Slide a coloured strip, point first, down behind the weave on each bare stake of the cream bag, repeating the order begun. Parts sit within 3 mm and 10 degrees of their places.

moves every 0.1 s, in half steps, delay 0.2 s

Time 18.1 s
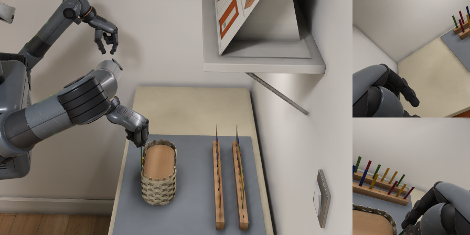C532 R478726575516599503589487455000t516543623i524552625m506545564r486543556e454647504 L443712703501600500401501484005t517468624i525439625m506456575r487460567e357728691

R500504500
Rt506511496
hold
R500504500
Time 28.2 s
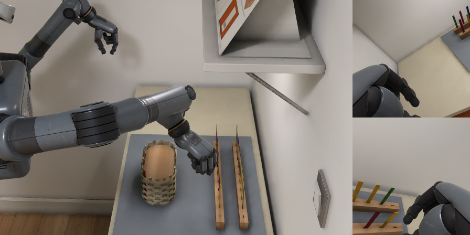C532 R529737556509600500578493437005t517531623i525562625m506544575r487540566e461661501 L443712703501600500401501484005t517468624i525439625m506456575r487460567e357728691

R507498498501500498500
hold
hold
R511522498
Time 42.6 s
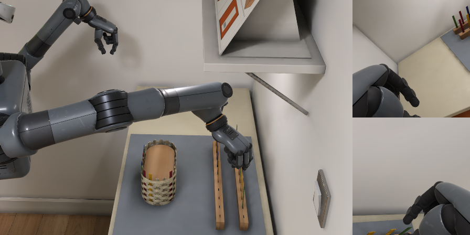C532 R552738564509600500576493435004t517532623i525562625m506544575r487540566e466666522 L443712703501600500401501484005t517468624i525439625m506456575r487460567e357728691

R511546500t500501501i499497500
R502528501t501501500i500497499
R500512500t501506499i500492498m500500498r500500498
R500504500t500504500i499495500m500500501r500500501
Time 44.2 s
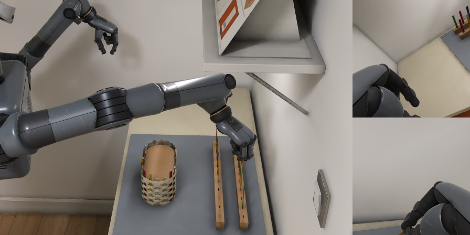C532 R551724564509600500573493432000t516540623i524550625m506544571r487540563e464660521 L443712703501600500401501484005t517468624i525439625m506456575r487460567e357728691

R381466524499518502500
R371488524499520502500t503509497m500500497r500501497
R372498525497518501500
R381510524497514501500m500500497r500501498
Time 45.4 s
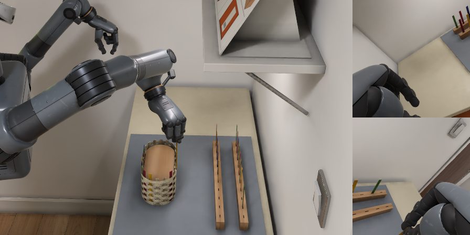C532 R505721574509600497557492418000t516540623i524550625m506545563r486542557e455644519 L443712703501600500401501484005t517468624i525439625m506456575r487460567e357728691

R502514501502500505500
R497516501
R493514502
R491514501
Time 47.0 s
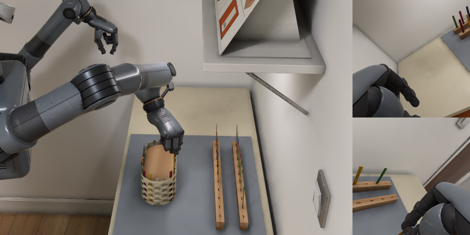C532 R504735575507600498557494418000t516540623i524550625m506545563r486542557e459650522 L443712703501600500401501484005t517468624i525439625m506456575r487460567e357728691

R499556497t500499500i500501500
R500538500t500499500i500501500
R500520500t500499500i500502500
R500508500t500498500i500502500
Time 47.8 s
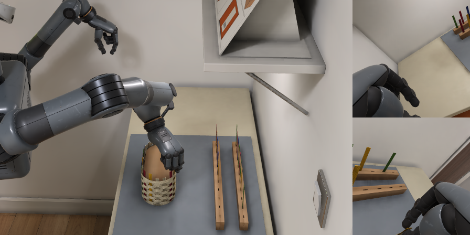C532 R504749575507600498557494418002t517533623i524558625m506544566r487541559e463656525 L443712703501600500401501484005t517468624i525439625m506456575r487460567e357728691

R509452505500498500500m500500506r500499505
R536446523500490500500m500500505
R566454542500482500500r500500502
R588472557499478497500
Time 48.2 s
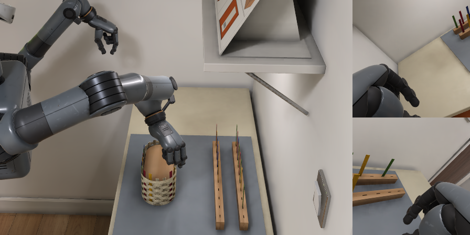C532 R507740577507600499560494420005t517531623i525562625m506544573r487540566e461654524 L443712703501600500401501484005t517468624i525439625m506456575r487460567e357728691

R597492562499476497500m500500501
R590502557501478498500
R576502548501480498500
R558500535
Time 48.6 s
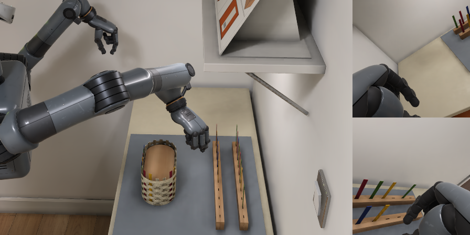C532 R526737589508600499572494431005t517531623i525562625m506544575r487540566e463660534 L443712703501600500401501484005t517468624i525439625m506456575r487460567e357728691

R538502524501494498500
R519502513
hold
hold
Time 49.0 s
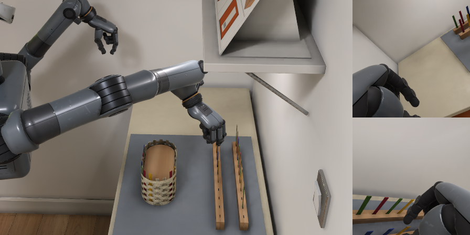C532 R535737595508600499576493435005t517531623i525562625m506544575r487540567e464666540 L443712703501600500401501484005t517468624i525439625m506456575r487460567e357728691

hold
hold
R513522500
R523544500
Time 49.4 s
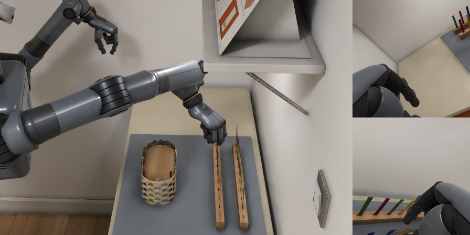C532 R535737595509600499576493435005t517531623i525562625m506544575r487540567e464665540 L443712703501600500401501484005t517468624i525439625m506456575r487460567e357728691

R519552500
R511544500t500502500i500497500
R503530499i500497499
R498514499t500506499i499494498m500500498r500500498
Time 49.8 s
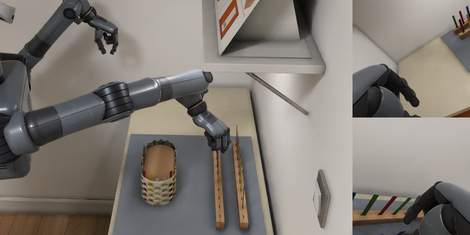C532 R539747595508600499576493435005t517531623i525561625m506544575r487540567e465673543 L443712703501600500401501484005t517468624i525439625m506456575r487460567e357728691

Rt500503500i500496500m500499500r500500501
Rt500503500i500498501m500500501r500500501
Rt500502501i500498501m500500501r500500501
Rt500503500i500496500
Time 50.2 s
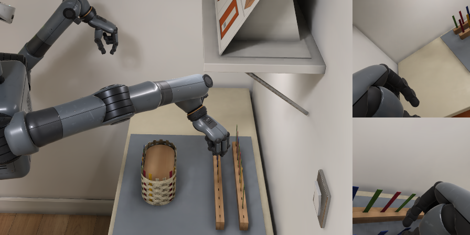C532 R539748595509600499576493435000t517535623i524556625m506543575r487540567e465674543 L443712703501600500401501484005t517468624i525439625m506456575r487460567e357728691

Rt500504500i500495500
R500494500t500505500
R500470500
R501440498t500502499i500496498
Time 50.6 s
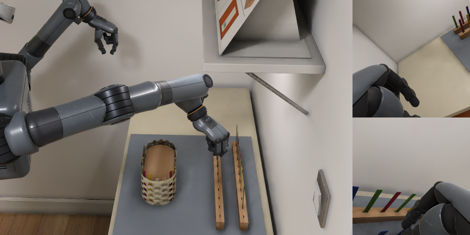C532 R539748595509600499576493435000t517539624i524553626m506544575r487540567e465673543 L443712703501600500401501484005t517468624i525439625m506456575r487460567e357728691

R497404497t500505498i499491497m500500498r500500498
R487382493t501509496i499488495m500500497r500500497e483430481
R466382484i499490496m500500497r500500497
R440398472500500500500t502511497i499490496m500500497r500500497
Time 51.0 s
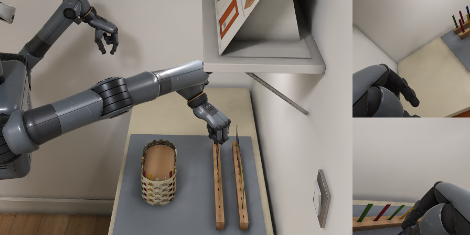C532 R538730594509600500576493435000t516539623i524550625m506544573r487540565e463663540 L443712703501600500401501484005t517468624i525439625m506456575r487460567e357728691

R412432460t503511497m500500497r500500497
R394468452500500500500t503510497m500500497r500500497
R393496449m500500497r500500497
R405514456
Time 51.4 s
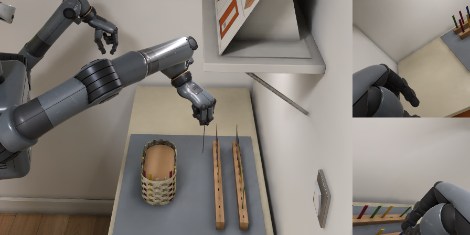C532 R520714587510599500576492436000t516540623i524550625m506544569r487540561e457646526 L443712703501600499401501484005t517468624i525439625m506456575r487460567e357728691

R438530472m500500497r500501497
R469538485
R491528495m500500497
Rt504510497m500501498r500501499
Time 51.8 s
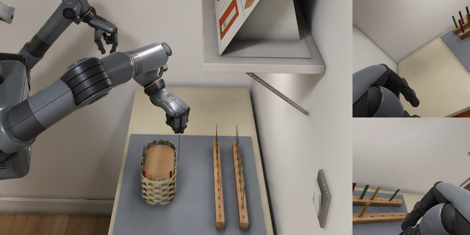C532 R506719580510599500576492435000t516540623i524550625m506544566r487541558e455643517 L443712703501600500401501484005t517468624i525439625m506456575r487460567e357728691

hold
R498500499
hold
hold
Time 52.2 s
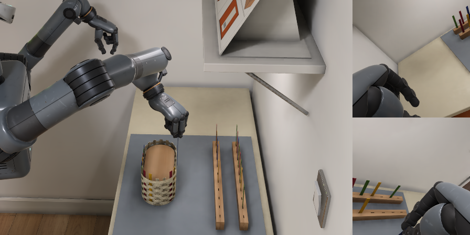C532 R506720580509600500576493435000t516540623i524550625m506545564r487542557e455643518 L443712703501600500401501484005t517468624i525439625m506456575r487460567e357728691

R500508500
R500514500
R496516499
R494514500
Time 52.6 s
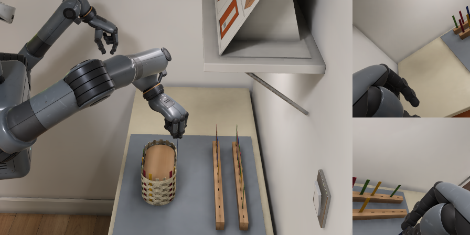C532 R506722580509600500576493435000t516540623i524550625m506545564r487542557e455644518 L443712703501600500401501484005t517468624i525439625m506456575r487460567e357728691

R491514501
R491514501
R494516500
R498522499
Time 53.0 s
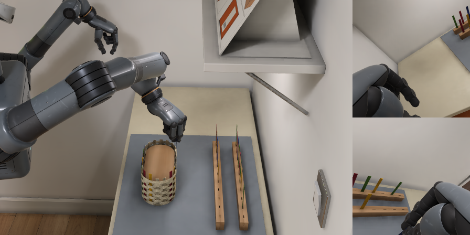C532 R504725580510600500576493435000t516540623i524550625m506545564r487542557e456645518 L443712703501600500401501484005t517468624i525439625m506456575r487460567e357728691

R503516499
hold
hold
hold
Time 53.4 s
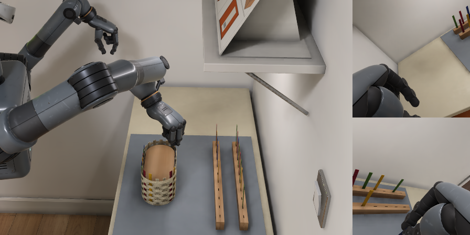C532 R504728580509600500576493435000t516541623i524550625m506545564r487542557e457646519 L443712703501600500401501484005t517468624i525439625m506456575r487460567e357728691

hold
R500520500
R500542500
R497560501e513520517
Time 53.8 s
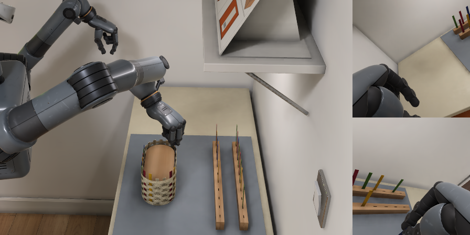C532 R504729580509600500576493435000t516541623i524550625m506545564r487542557e457646519 L443712703501600500401501484005t517468624i525439625m506456575r487460567e357728691

R497570501t503508497i499492497r500501500e514524520
R500568500502500501500t501503499i500497499r500501500e515528518
R500556500t500499500i500501500r500499500
R500536500t500499500i500501500r500499500
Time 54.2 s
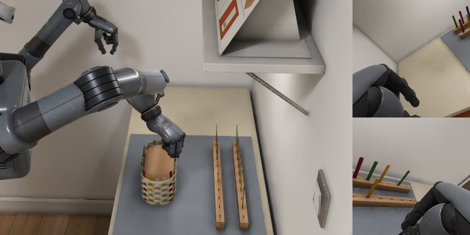C532 R504743580509600500576493435000t516540623i524551625m506545564r486543557e460652523 L443712703501600500401501484005t517468624i525439625m506456575r487460567e357728691

R499522497t500498500i500502500
Rt500498500i500502500
Rt501494500i501507500m500500502r500500502
R500500500t501492500i501509500m500499505r500499505
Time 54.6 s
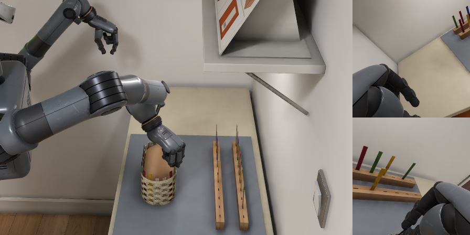C532 R504749580509600500576493435000t515538623i524553625m506545564r487542557e462654525 L443712703501600500401501484005t517468624i525439625m506456575r487460567e357728691

R500496500t501495500m500500506r500498506
R503474499m500500506r500499506
R510448495i500501500m500500505r500500505
R542442477m500499504
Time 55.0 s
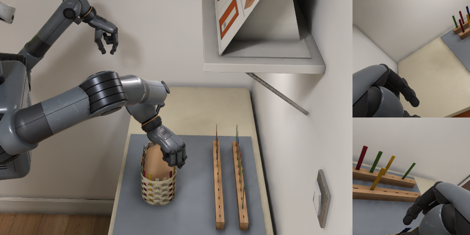C532 R504747580509600500576493435005t516531623i525561625m506544570r487540563e461653524 L443712703501600500401501484005t517468624i525439625m506456575r487460567e357728691

R574454458
R598476446
R608494441
R608500441
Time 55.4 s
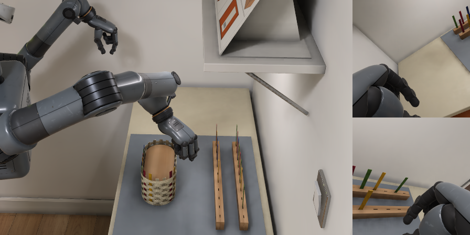C532 R518737572509600501576494435004t516531623i525561625m506543574r487541566e460652516 L443712703501600500401501484005t517468624i525439625m506456575r487460567e357728691

R605500442
R598500446
R587502452500502500500
R563502465
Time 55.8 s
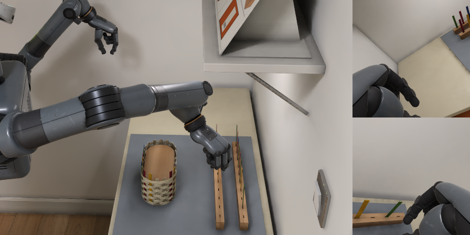C532 R541737560508600500576494435004t516531623i525561625m506543574r487541566e463659513 L443712703501600500401501484005t517468624i525439625m506456575r487460567e357728691

R542502479
R520500490
hold
R500498500
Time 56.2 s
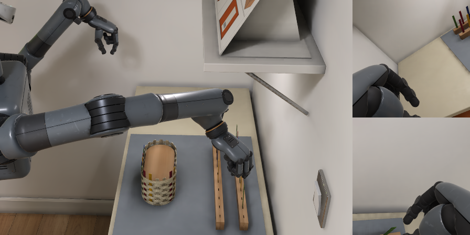C532 R551737554508600500575494435004t516531623i525561625m506543574r487541566e465663513 L443712703501600500401501484005t517468624i525439625m506456575r487460567e357728691

hold
hold
hold
R511522500
R522546499
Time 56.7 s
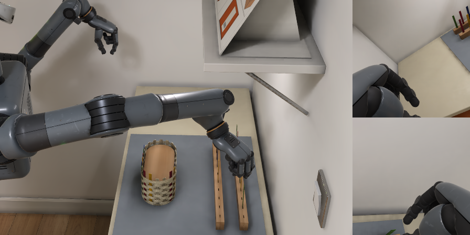C532 R551737554508600500575494435004t516531623i525561625m506543574r487541566e465663513 L443712703501600500401501484005t517468624i525439625m506456575r487460567e357728691

R519554500
R513546500t501503500i500497500
R504530499i500497499
R498514499t501506499i500493498m500500498r500500498
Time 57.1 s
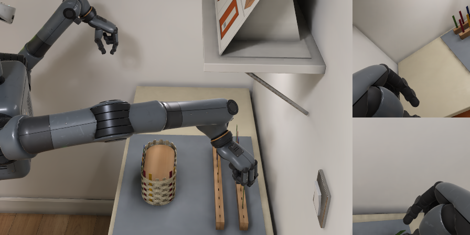C532 R555747554508600500575494435003t517532623i525561625m506543574r487541566e467670517 L443712703501600500401501484005t517468624i525439625m506456575r487460567e357728691

Rt500503500i500496500m500501501r500500501
R500502500t500503500r500500501
Rt499502501i500498501
R500500500t500503500i500496500
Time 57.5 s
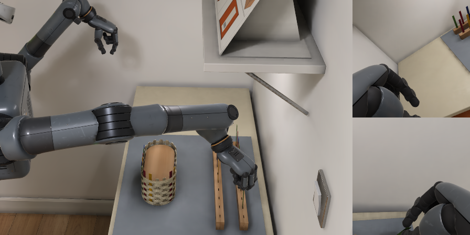C532 R555749554508600500575494435000t517536623i524556625m506544575r487540567e467671517 L443712703501600500401501484005t517468624i525439625m506456575r487460567e357728691

Rt500504500i500495500
R498492499t500502499i500498499
R500466500t500506498i499495497m500499498r500500499
R500432500t501509497i499491496m500500497r500500497
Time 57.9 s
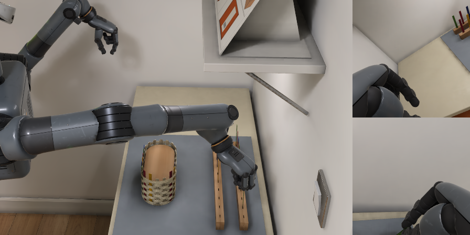C532 R555748554508600500575494435000t517539624i524553625m506544575r487541567e467670517 L443712703501600500401501484005t517468624i525439625m506456575r487460567e357728691

R494396504t501510497i499491496m500500497e482446491
R483374511t502509497m500500497r500500497
R456378529498498499500m500500497r500500497
R426402546m500500497r500500497
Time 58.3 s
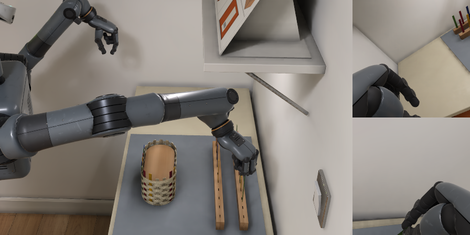C532 R553728555509600500575494435000t516541623i524551624m506544572r487541564e464660515 L443712703501600500401501484005t517468624i525439625m506456575r487460567e357728691

R403442563m500500497r500500497
R387474573
R382494575m500500497r500501497
R382502577500500500500
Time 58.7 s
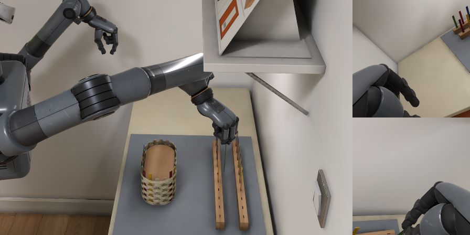C532 R534714567509600500576493435000t516541623i524551624m506544568r487541560e458648514 L443712703501600500401501484005t517468624i525439625m506456575r487460567e357728691

R387510573m500500497r500501498e485474535
R399516564
R432528544m500501498r500501499
R467538522499500502500
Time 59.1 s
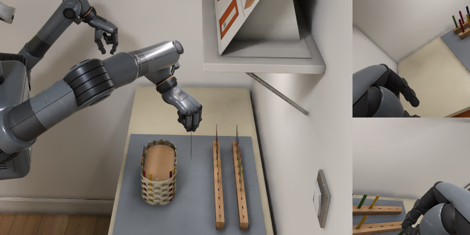C532 R510715583510599500576492435000t516541623i524551624m506544565r487542557e454643520 L443712703501600500401501484005t517468624i525439625m506456575r487460567e357728691

R490530505
hold
hold
hold
